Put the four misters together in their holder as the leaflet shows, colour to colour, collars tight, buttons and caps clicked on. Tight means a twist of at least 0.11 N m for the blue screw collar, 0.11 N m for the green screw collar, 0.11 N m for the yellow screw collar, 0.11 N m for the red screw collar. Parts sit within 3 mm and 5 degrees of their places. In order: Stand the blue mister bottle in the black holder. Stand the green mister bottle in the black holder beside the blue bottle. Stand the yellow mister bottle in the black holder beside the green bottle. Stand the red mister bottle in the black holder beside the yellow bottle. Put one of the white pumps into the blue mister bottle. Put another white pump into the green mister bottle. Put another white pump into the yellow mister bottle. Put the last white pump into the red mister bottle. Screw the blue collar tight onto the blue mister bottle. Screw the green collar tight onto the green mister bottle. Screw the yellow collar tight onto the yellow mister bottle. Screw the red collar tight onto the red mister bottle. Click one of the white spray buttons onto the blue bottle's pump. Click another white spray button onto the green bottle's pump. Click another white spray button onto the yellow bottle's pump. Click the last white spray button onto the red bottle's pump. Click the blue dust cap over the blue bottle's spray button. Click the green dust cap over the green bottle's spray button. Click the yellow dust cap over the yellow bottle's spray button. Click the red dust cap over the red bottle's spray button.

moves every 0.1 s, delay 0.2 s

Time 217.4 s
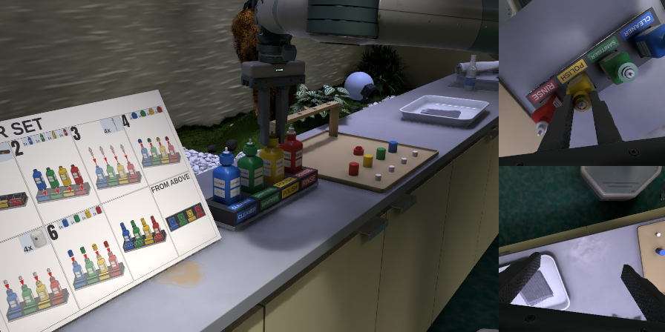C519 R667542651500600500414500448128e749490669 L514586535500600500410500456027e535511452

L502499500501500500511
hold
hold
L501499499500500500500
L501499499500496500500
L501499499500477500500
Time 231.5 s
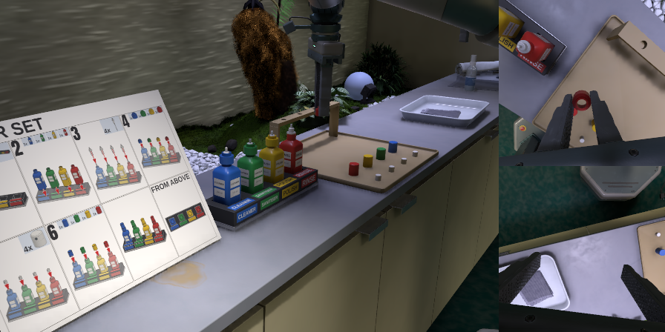C519 R667542652500600500414500448128e749490669 L543577571500600501477499597027e531490488

L465472457499445500500e507503460
L471477465499455500500
L481484477499471500500
L489490486499484500500
L495495493
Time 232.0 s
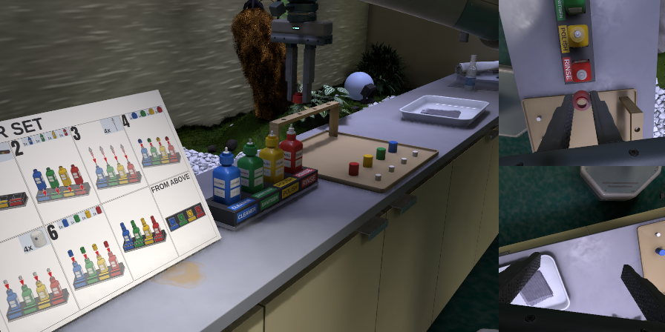C519 R667542651500600500414500448128e749490669 L527565552500600501412500547027e534493466

hold
hold
L501498499500500501500
hold
hold
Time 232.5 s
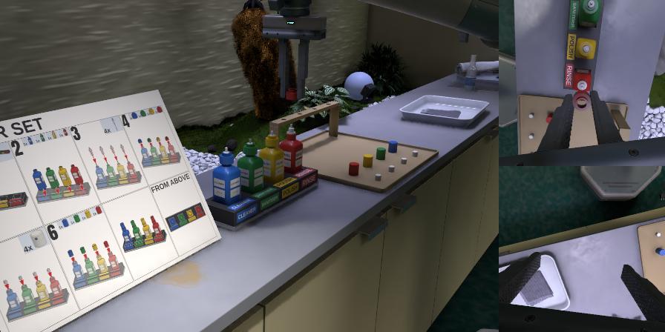C519 R667542652500600500414500448128e749490669 L525563550500600500408500539027e534494465

L501508500500495500500
L500519500500491500500
L499530500500490500500
L499537500500492500500
L500536500e495519502
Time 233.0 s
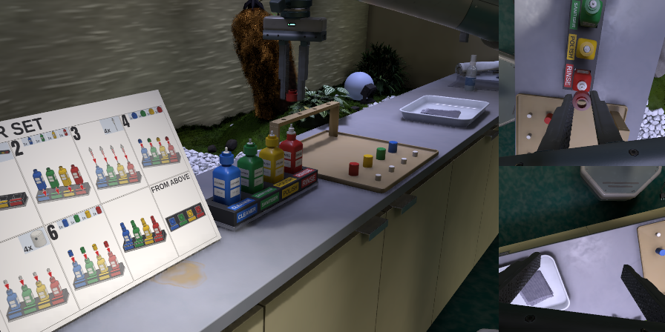C519 R667542651500600500414500448128e749490669 L525565550500600500406500535027e534494465

L501533499e495520503
L501523499e497514501
L501516499
L501509500
L501507500
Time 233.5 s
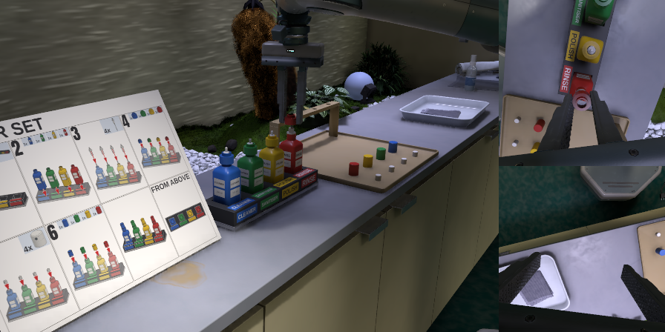C519 R667542652500600500414500448128e749490669 L525579550500600500404500529027e532500466

L501507499
L501508499
hold
hold
hold
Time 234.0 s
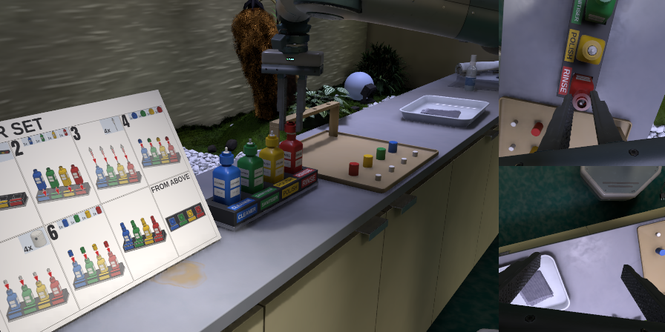C519 R667542652500600500414500448128e749490669 L525583550500600500404500529027e532502466

hold
L501499500
L501496500
L501495500
hold
L502497499
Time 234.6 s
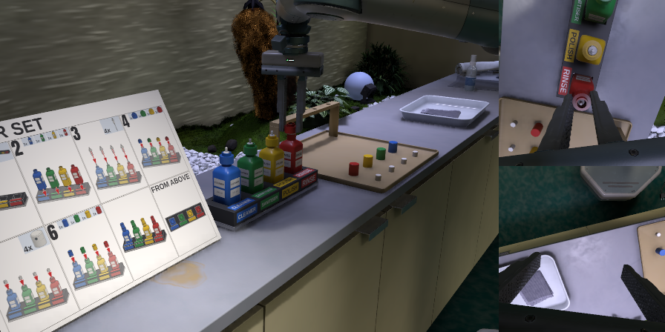C519 R667542652500600500414500448128e749490669 L525583550500600500404500529027e532502466

hold
L501501499
L501502500
L501503500
L501503500
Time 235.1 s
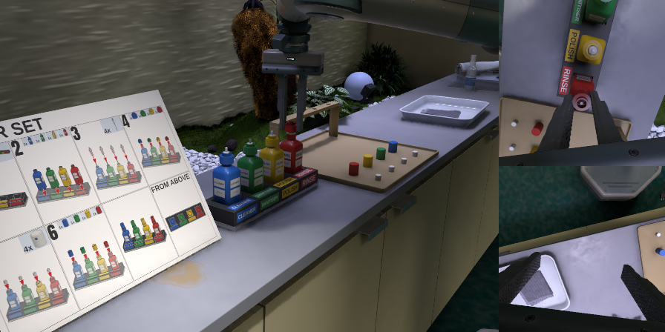C519 R667542652500600500414500448128e749490669 L525582550500600500404500529027e532502466

hold
L501502499
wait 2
L501499499
L501496499
L502495499
L502495500
L502497500
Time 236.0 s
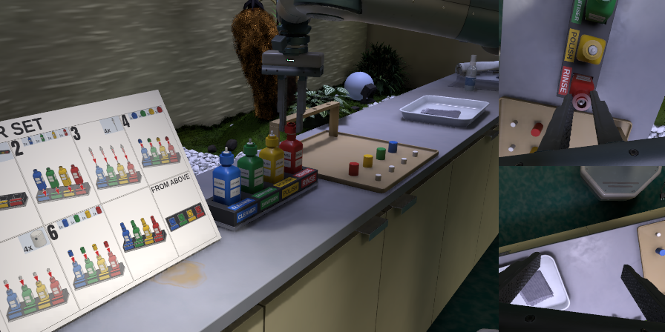C519 R667542652500600500414500448128e749490669 L525583550500600500404500529027e532502466

hold
L501501500
L501502500
L501503500
L501503499
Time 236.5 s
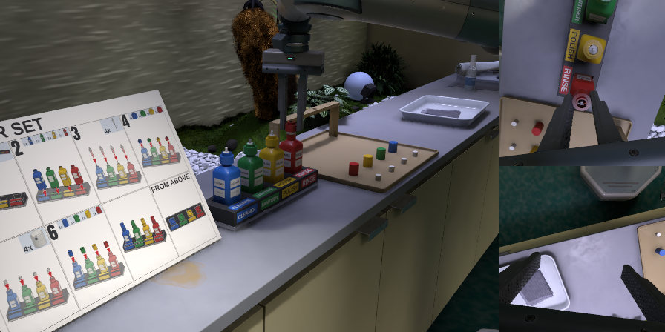C519 R667542652500600500414500448128e749490669 L525582550500600500404500529027e532502466

L501503499
hold
hold
L501499500
hold
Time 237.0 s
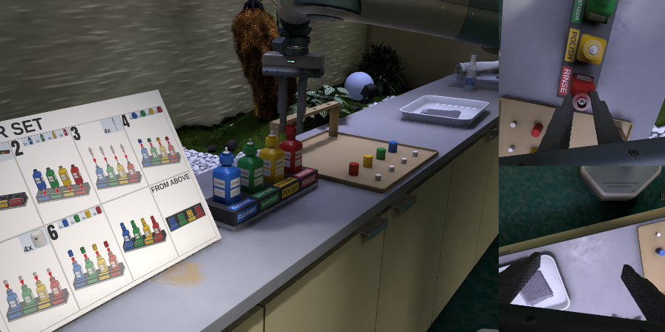C519 R667542652500600500414500448128e749490669 L525584550500600500404500529027e532503466

hold
hold
hold
L502498500
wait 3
L501500500
L501501500500504500500
L501502500500523500500
L501501500500545500500e499500502
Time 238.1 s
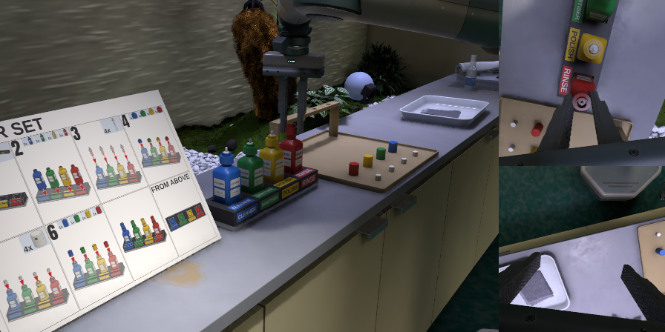C519 R667542652500600500414500448128e749490669 L525583550500600500404500529027e532502466

L501500500501562500500
L501500499501570500500
L501500499501573500500e499503502
L501500499501574501500
L501500500500575501500
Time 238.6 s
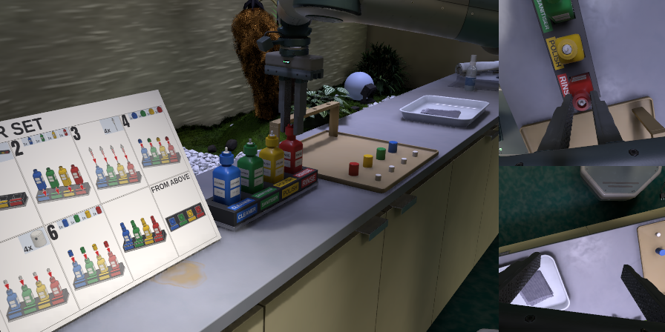C519 R667542651500600500414500448128e749490669 L525584550500600500434500575027e532503466

L501500500500575501500e499502503
L501500500500575500500
L501500500501575500500e500500501
L500500500501575500500
L501500500501575500500
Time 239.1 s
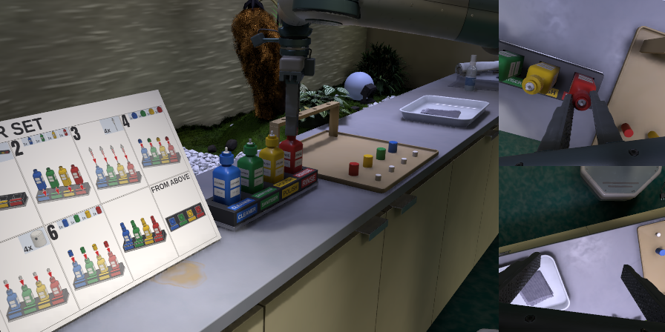C519 R667542651500600500414500448128e749490669 L525584550500600500529500596027e532504466

L501500500501575500500
L501500500501575500500e499503502
L501500500501576500500
L501500500501576500500e500499501
L501500500501575500500
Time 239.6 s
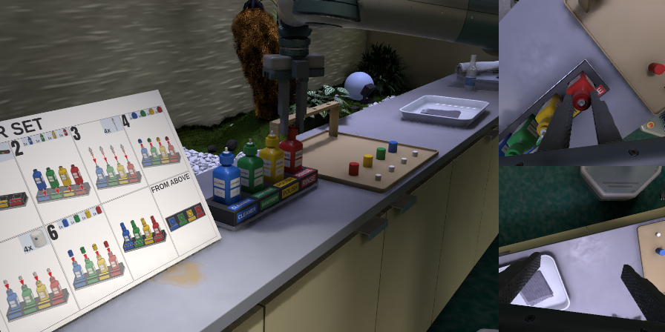C519 R667542652500600500414500448128e749490669 L525584550500600500597500525027e531505466

L501500500501575500500
L501500500500575500500
L501500500500575500500e499501502
L501500500500575500500
L501500500501575500500
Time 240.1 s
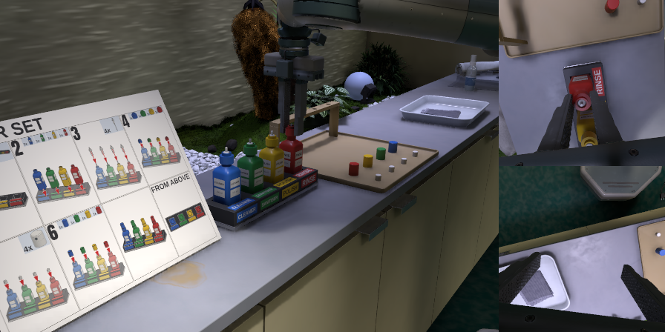C519 R667542652500600500414500448128e749490669 L525584550500600500572500430027e531506466

L501500500501575500500e500500501
L501500500501575500500
L501500500501575500500
L501500500501575500500
L501500500501575500500e499502503
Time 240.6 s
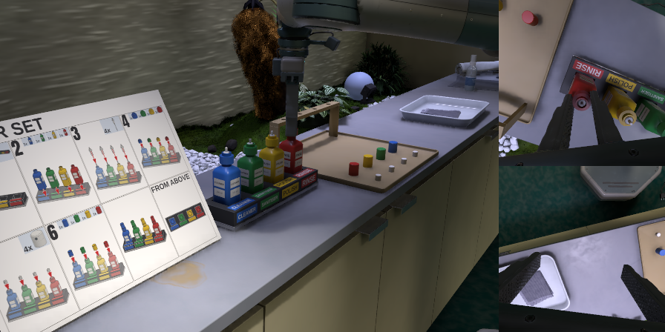C519 R667542651500600500414500448128e749490669 L525584550500600500478500402027e531506466

L501500500501572500500
L501500500501553500500
hold
hold
hold
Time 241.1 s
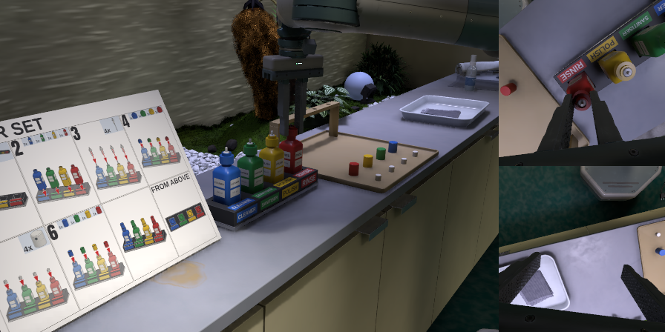C519 R667542651500600500414500448128e749490669 L525585550500600500406500467027e531507466

hold
hold
L501500500500500500510
hold
hold
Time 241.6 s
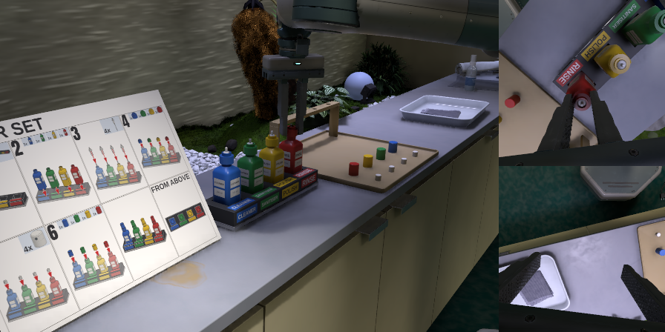C519 R667542652500600500414500448128e749490669 L525585550500600500404500473027e531507466

hold
L502498499501496500500
L502498499500477500500
L501499500500455500500e500496501
L501499500500437500500
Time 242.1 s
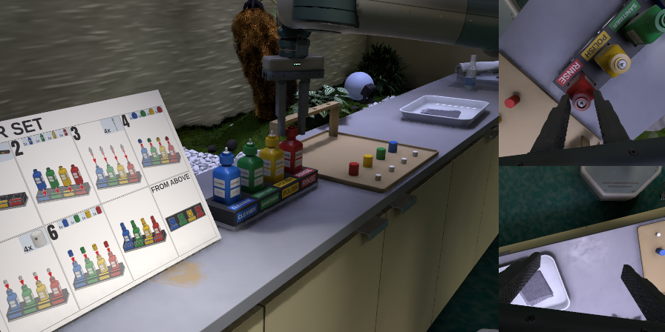C519 R667542652500600500414500448128e749490669 L525585550500600500404500473037e531507466

L501499500500428500500
L501499499500425500500
L501499499500425500500e500497502
L501499499500424500500
L501499500500424500500
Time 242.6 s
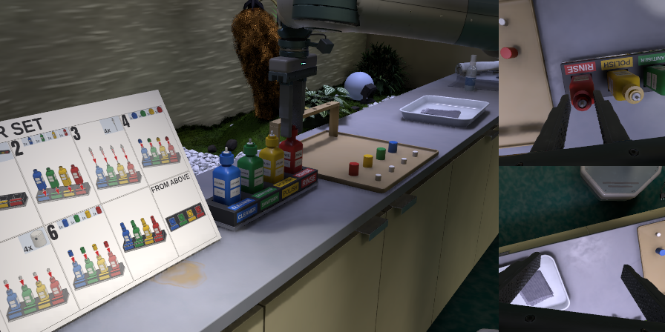C519 R667542652500600500414500448128e749490669 L525585550500600500450500413037e531507466

L501499500500424500500e500496502
L501499500500424500500
L501499500500424500500
L501498500500424500500
L501499500500424500500e499499502
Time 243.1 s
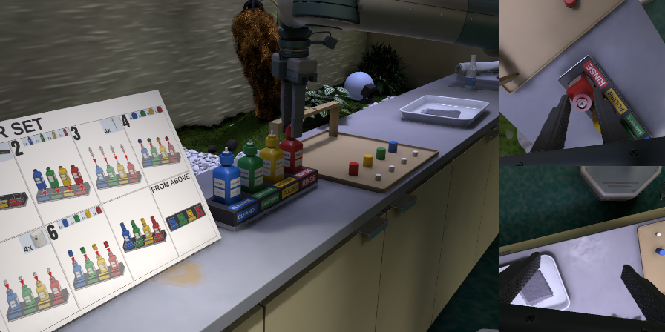C519 R667542652500600500414500448128e749490669 L525585550500600500557500418037e531506466

L501499499501424500500
L501499499501424500500e500497502
L501499499500425500500
L501499500500425500500
L501499500500424500500e500496503
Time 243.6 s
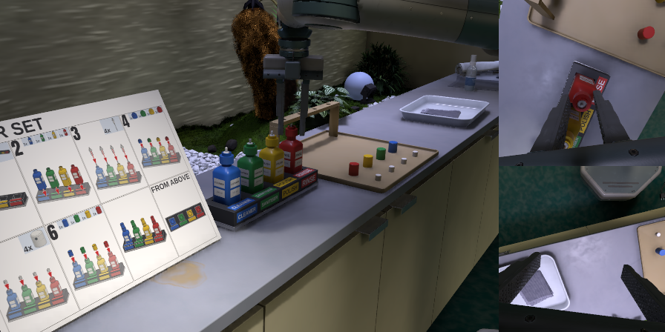C519 R667542651500600500414500448128e749490669 L525585550500600500600500507037e531505466

L501499500500424500500
L501498499500424500500
L501498499500424500500e500495503
L501499499500424500500
L501499500500424500500
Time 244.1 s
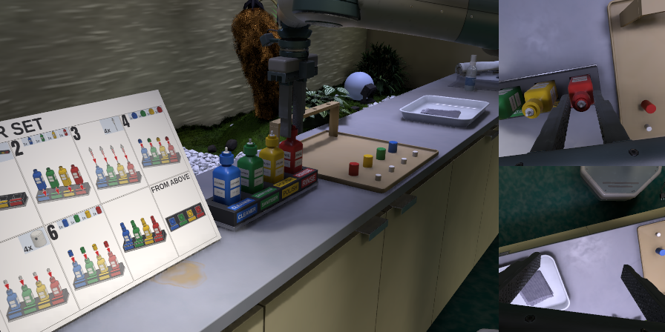C519 R667542652500600500414500448128e749490669 L525585550500600500554500584037e532505466

L501499500500424500500
L501499500500424500500e500496502
L501499500500424500500
L501499500500424500500
L501499499500428499500
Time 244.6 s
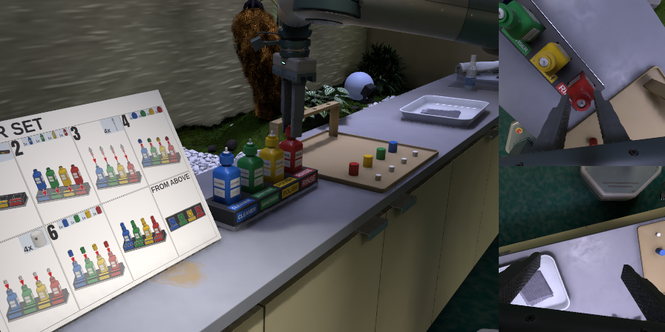C519 R667542652500600500414500448128e749490669 L525585550500600500455500589037e532504466

L501499499500447500500e500496502
hold
L501499500500487500500
L501499500500496500463
L501499499
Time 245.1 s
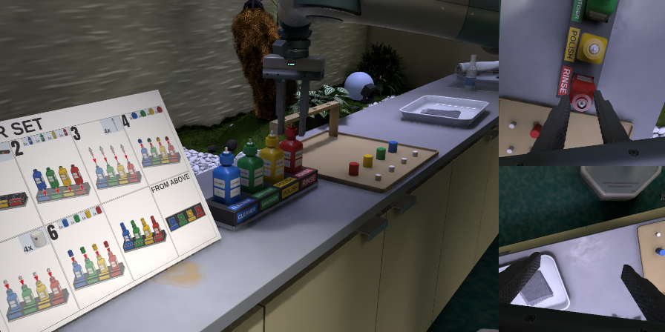C519 R667542651500600500414500448128e749490669 L525585550500600500403499524037e532502466

L501499499
hold
hold
hold
L501499500500504500500
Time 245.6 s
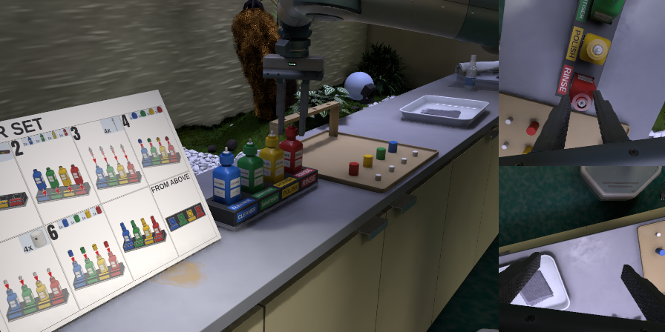C519 R667542652500600500414500448128e749490669 L525585550500600500403500522027e532502466

L501499500500523500500
L501499500500545500500
L501499499500563500500
L501499499500571500500e499503501
L501499499500574500500
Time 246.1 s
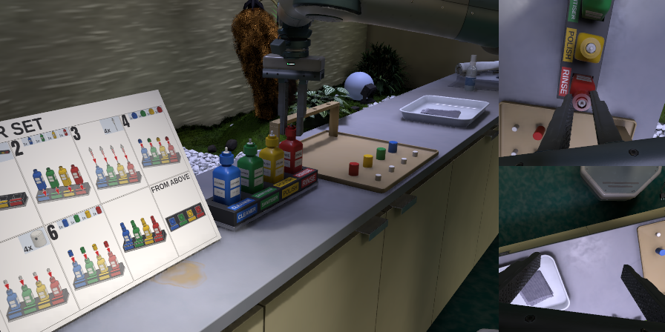C519 R667542652500600500414500448128e749490669 L525585550500600500409500541027e532503466

L501499500500575500500e499500502
L501499500500576501500
L501499500500576501500
L501499500501576501500e500500501
L500499499501576500500
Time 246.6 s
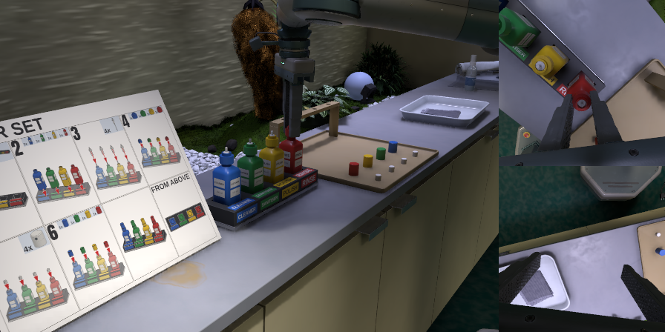C519 R667542652500600500414500448128e749490669 L525585550500600500484500599027e532504466

L500499500501576500500
L500499500500576501500
L501500500500577501500e499501502
L501500500501577501500
L501499500501576500500
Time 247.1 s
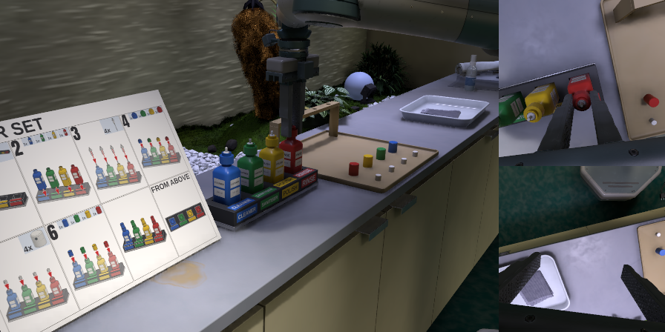C519 R667542651500600500414500448128e749490669 L525585550500600500583500556027e531505466

L501499500501576500500e500500500
L501499500501576500500
L501499500501576500500
L501499500500576501500
L501499500500576500500e499501502
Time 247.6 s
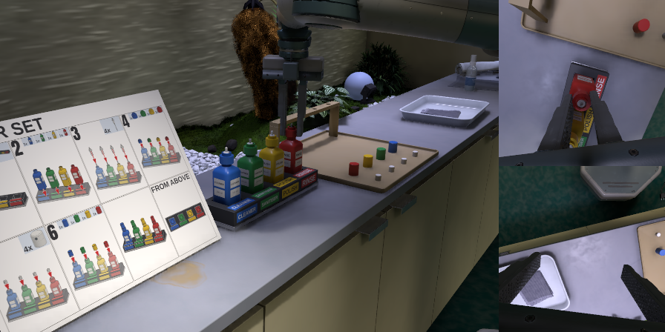C519 R667542651500600500414500448128e749490669 L525585550500600500594500467027e531505466

L501499500500576500500
L501500500500576500500
L501500500501576500500e500500500
L501500499501576500500
L501499499501576500500
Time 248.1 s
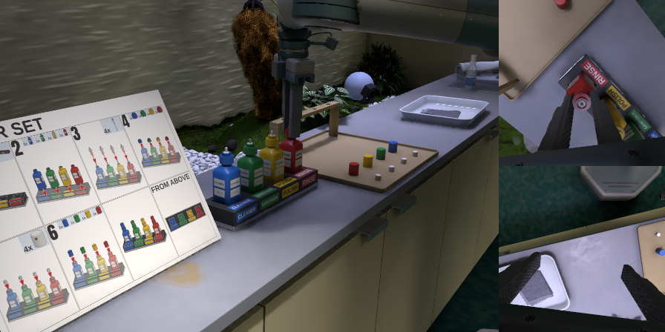C519 R667542651500600500414500448128e749490669 L525585550500600500510500400027e531507466

L502499500500576500500
L502500500500576500500e499501502
L502500500500573500500
L501499500500553500500
L501499499500531500500
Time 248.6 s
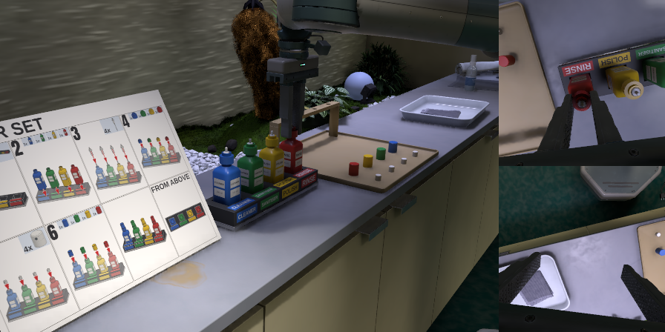C519 R667542651500600500414500448128e749490669 L525585550500600500426500433027e531507466

hold
hold
hold
L501499500
L501499500500500500511
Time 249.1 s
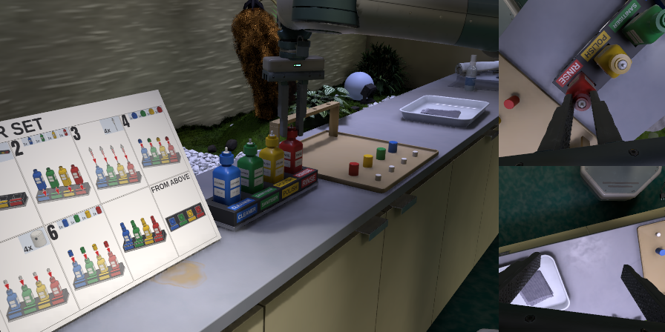C519 R667542652500600500414500448128e749490669 L525585550500600500403500474027e531507466

hold
L501499500500496500500
L501499500501477500500
L501499499500455500500e500497501
L501499499500437500500
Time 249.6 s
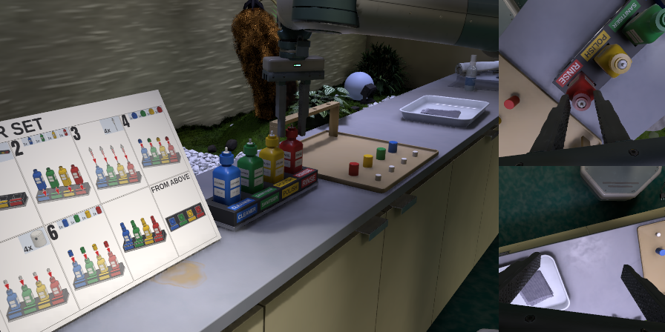C519 R667542652500600500414500448128e749490669 L525586550500600500404500473038e531507466

L501499499500428500500
L501499500500425500500e500496501
L501499500500424500500
L501499500500424500500
L501499500500424500500
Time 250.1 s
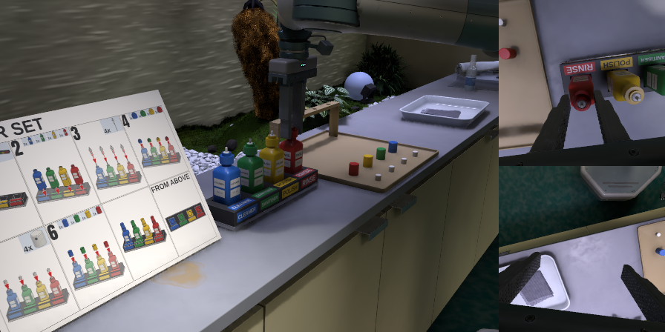C519 R667542652500600500414500448128e749490669 L525586550500600500458500409038e531507466

L501499500500424500500e499499502
L501499500501424500500
L501499500501424500500e500496502
L501499499500424500500
L501498499500424500500
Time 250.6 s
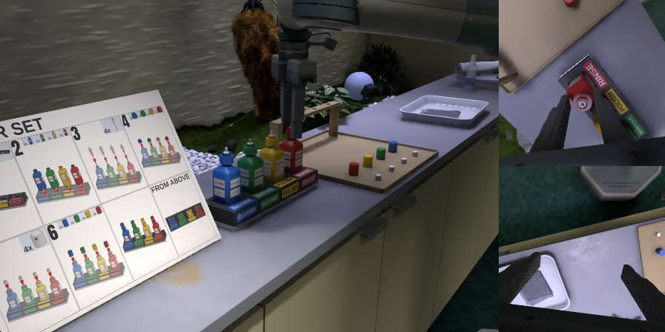C519 R667542652500600500414500448128e749490669 L525586550500600500548500412038e531506466

L501498499500424500500e500497502
L501499500500424500500
L501499500500424500500
L501499500500424500500e500496501
L501499499500424500500
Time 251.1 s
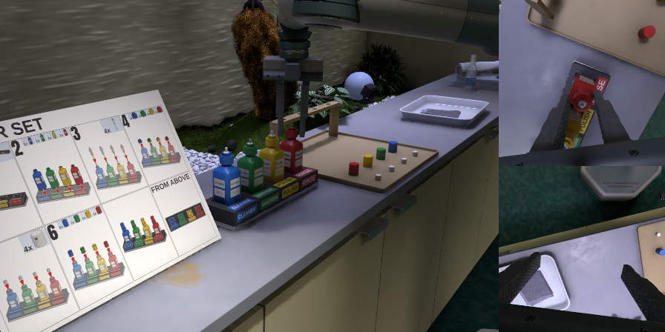C519 R667542652500600500414500448128e749490669 L525586550500600500600500507038e531505466

L501499499500424500500
L501499500500424500500e500496501
L501499500500424500500
L501499500500424500500
L501499500500424500500
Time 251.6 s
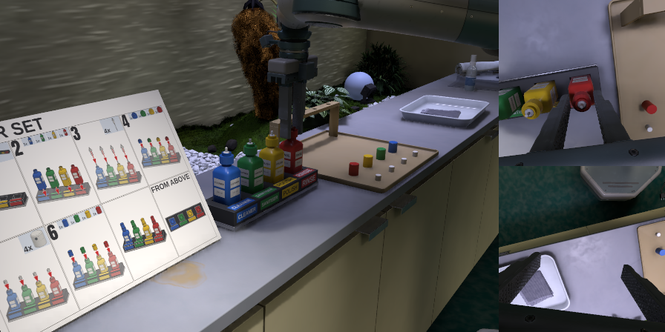C519 R667542652500600500414500448128e749490669 L525586550500600500545500589038e532504466

L501499499500427500500e500497502
L501499499500447500500
L501498499500469500500
L501498500
L501499500500496500463
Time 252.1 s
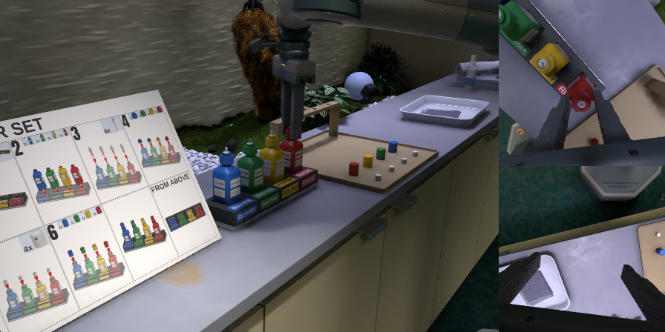C519 R667542652500600500414500448128e749490669 L525586550500600500460500592038e532504466

hold
hold
hold
L501499499500504500500
L501499499500523500500
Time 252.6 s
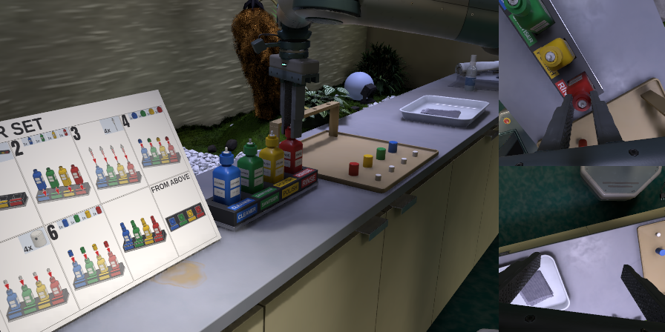C519 R667542652500600500414500448128e749490669 L525585550500600500450500587027e532504466

L501499499500545500500
L501500499500563500500e499501503
L501500499500571501500
L501500500500575501500
L501500500500576501500
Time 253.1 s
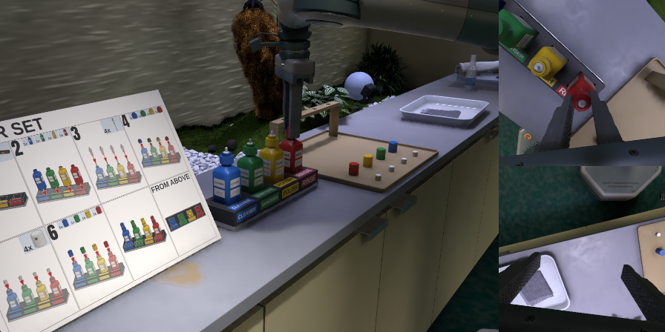C519 R667542652500600500414500448128e749490669 L525586550500600500485500599027e532504466

L501500500500576501500e499502503
L500500500500576501500
L500500500500576501500e500498501
L500500500500576500500
L500500500501576500500
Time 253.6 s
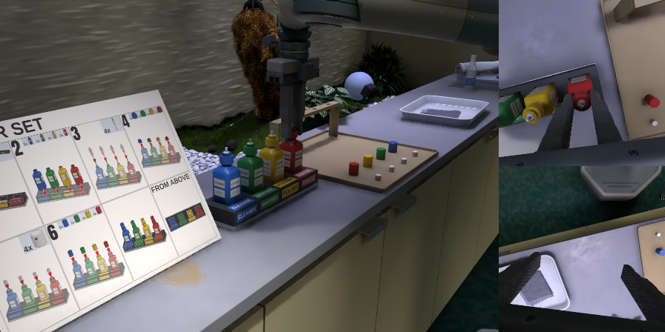C519 R667542652500600500414500448128e749490669 L525586550500600500576500565027e531505466

L500500500501576500500
L501500500501576501500e500501499
L501500500501577501500
L501500500501577501500
L501500500501577501500
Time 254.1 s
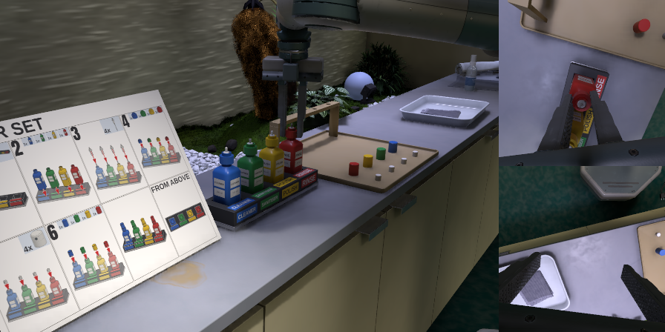C519 R667542652500600500414500448128e749490669 L525586550501600500595499467027e531506466

L500500500501576500500e499502502
L501500500501576500500
L501500500501576500500
L501500500501576501500e500499501
L501500501501576500500
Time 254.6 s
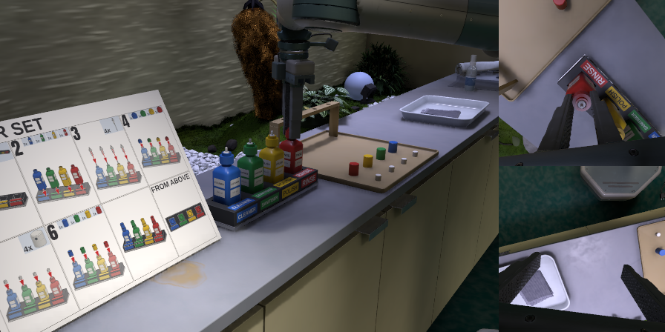C519 R667542651500600500414500448128e749490669 L525586550500600499509499400027e531507466

L501500501501576500500
L501500501501576500500
L501500500501573500500e500501499
L501500500501554500500
L501500499500532500500
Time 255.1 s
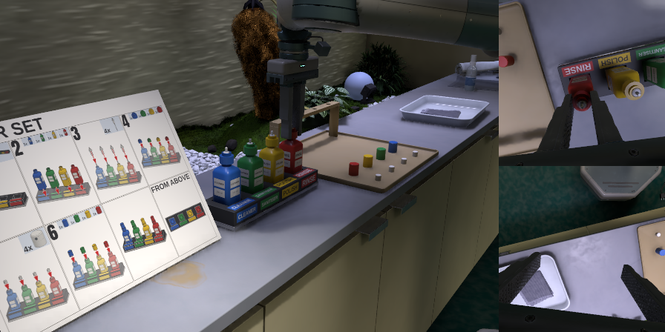C519 R667542652500600500414500448128e749490669 L525586550500600500420500440027e531507466

hold
hold
hold
hold
L501499500500502500514
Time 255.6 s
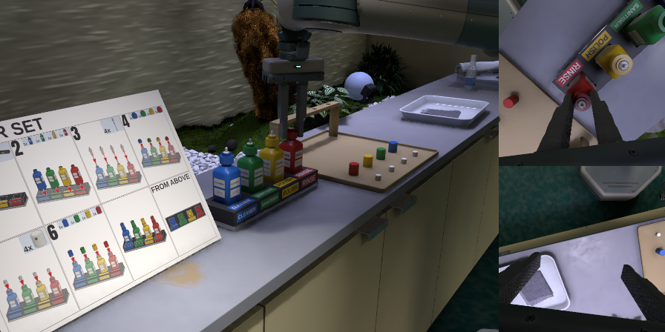C519 R667542652500600500414500448128e749490669 L525586550500600500404500472027e531507466

hold
L501499500
hold
L501497499
L501489499
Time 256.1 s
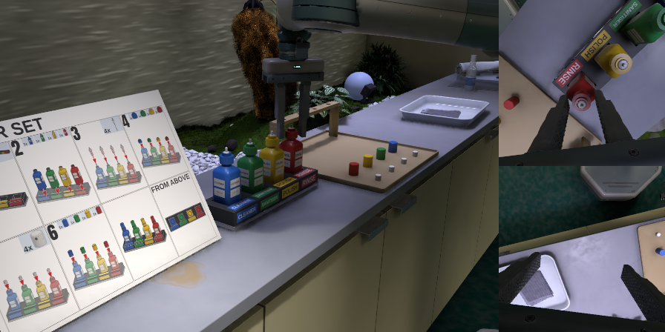C519 R667542652500600500414500448128e749490669 L525586550500600500403500474041e531507466

L501479499
L503467500
L507461501500499500494
L517470502500496500500
L529484504500492500495
